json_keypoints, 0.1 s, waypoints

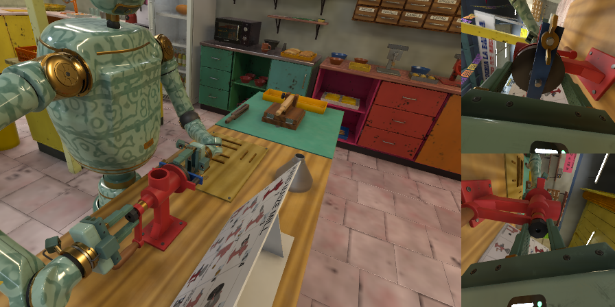R 324 -356 152, 12 99 -1, -34 5 94, 31. L 349 -160 151, -12 -99 1, 0 -1 -100, 90. Base. Camera 645 -735 622, -21 83 -51, 95 30 10
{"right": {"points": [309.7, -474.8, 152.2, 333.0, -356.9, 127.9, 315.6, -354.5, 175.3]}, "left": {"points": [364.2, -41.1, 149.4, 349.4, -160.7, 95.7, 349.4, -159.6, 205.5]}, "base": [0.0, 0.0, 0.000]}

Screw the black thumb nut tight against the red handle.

{"right": {"points": [310.2, -475.9, 151.5, 328.5, -357.2, 131.6, 320.9, -356.3, 171.6]}, "left": {"points": [364.4, -41.0, 148.7, 349.5, -160.4, 99.7, 349.3, -159.7, 199.4]}, "base": [-0.2, -0.5, -0.001]}
